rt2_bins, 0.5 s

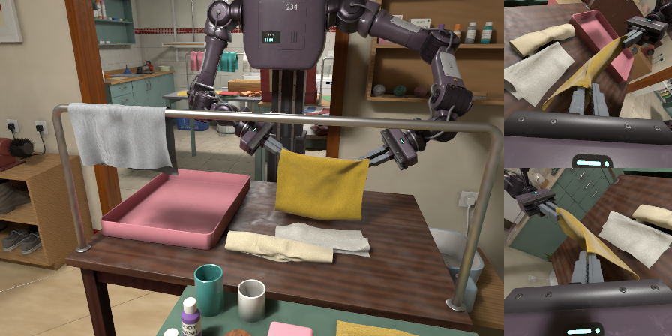R 443 68 203, 16 87 -47, 73 -42 -54, 2. L 444 291 193, 16 -87 -47, -72 -42 54, 9. Base. Camera 1380 200 510, -91 -22 -35, -24 97 0

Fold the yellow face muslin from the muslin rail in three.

0 128 128 128 128 128 128 255 128 128 128 128 128 128 243 128 128 128
